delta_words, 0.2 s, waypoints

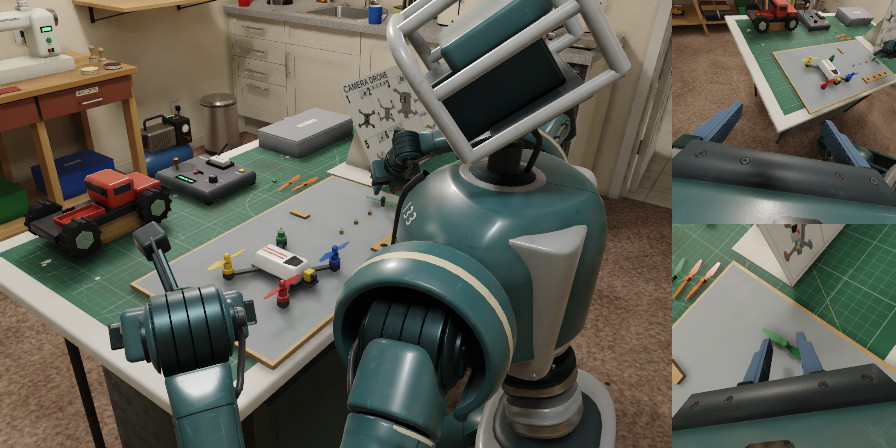R 130 609 1286, -14 77 62, 97 0 23, 34. L -167 405 501, -27 58 76, 94 1 33, 110. Base. Camera 674, 0 48 87, 100 -1 0

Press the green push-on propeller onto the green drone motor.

R left 3 down 13 away 6 tipaway 0 L right 0 B500500500
